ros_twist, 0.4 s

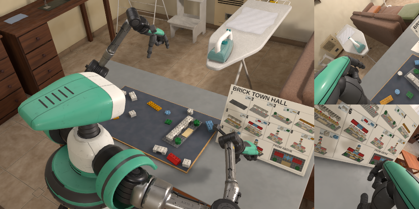R 558 -290 101, 0 0 -100, 98 -21 0, 19, tips 17 23 106, 17 70 108, 6 43 74, -10 40 66, -21 39 60. L 555 220 439, 0 0 -100, -100 1 0, 69, tips 15 11 123, 15 -103 124, 6 -43 75, -10 -40 66, -21 -39 60. Base. Camera -217 -744 1148, 46 61 -64, 75 -65 -8

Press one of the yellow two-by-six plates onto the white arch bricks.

right_twist: {linear: {x: 0.000, y: 0.000, z: 0.000}, angular: {x: 0.00, y: 0.00, z: 0.00}}
right_gripper: {position: 0.019}
right_thumb: {thumb_x: 0.000, thumb_y: 0.000, thumb_z: 0.000}
right_index: {index_x: 0.000, index_y: 0.000, index_z: 0.000}
right_middle: {middle_x: 0.000, middle_y: 0.000, middle_z: 0.000}
right_ring: {ring_x: 0.000, ring_y: 0.000, ring_z: 0.000}
right_little: {little_x: 0.000, little_y: 0.000, little_z: 0.000}
left_twist: {linear: {x: -0.043, y: 0.117, z: -0.143}, angular: {x: 0.01, y: -0.01, z: -0.23}}
left_gripper: {position: 0.041}
left_thumb: {thumb_x: 0.000, thumb_y: -0.039, thumb_z: -0.010}
left_index: {index_x: 0.001, index_y: 0.046, index_z: -0.037}
left_middle: {middle_x: 0.000, middle_y: 0.000, middle_z: 0.000}
left_ring: {ring_x: 0.000, ring_y: 0.000, ring_z: 0.000}
left_little: {little_x: 0.000, little_y: 0.000, little_z: 0.000}
cmd_vel: {linear: {x: 0.000, y: 0.000}, angular: {z: 0.000}}
